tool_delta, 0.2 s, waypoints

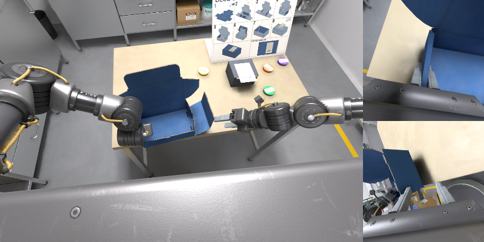R 162 634 317, -67 70 26, 72 70 -2, 61. L -173 699 313, -8 88 47, 98 -1 19, 10. Base. Head -6 63. Camera 1579, 0 89 45, 100 0 0

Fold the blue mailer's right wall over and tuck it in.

R514456516491493487501 L498501503500502503495 B500500500
